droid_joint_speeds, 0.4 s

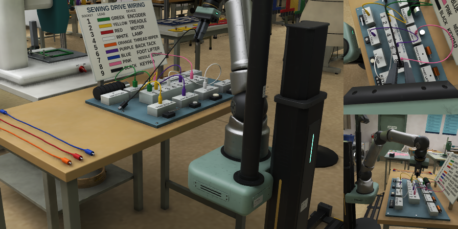R joints 35 23 -9 73 25 99 -120, 464 -265 230, 8 43 -90, 97 -22 -2, 15. Torso joints 343. Base. Camera -645 1133 539, 63 -70 -34, -74 -67 1

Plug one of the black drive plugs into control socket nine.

[0.17, 0.36, 0.14, 0.11, 0.07, -0.03, -0.65, 1.00, 0.000, 0.000, 0.000, 0.000]
